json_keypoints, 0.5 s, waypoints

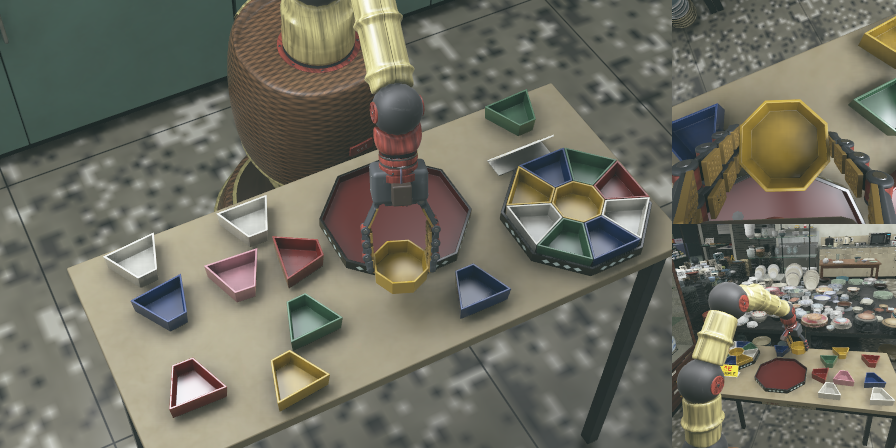R 693 -263 897, 36 -19 -91, -48 -88 0, 89. Camera 1572 -971 2439, -51 34 -79, 56 83 -1
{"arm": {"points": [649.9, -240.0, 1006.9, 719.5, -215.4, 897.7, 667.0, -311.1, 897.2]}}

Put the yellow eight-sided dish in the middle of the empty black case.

{"arm": {"points": [514.3, -173.9, 994.5, 569.5, -130.9, 885.2, 556.4, -228.9, 884.7]}}
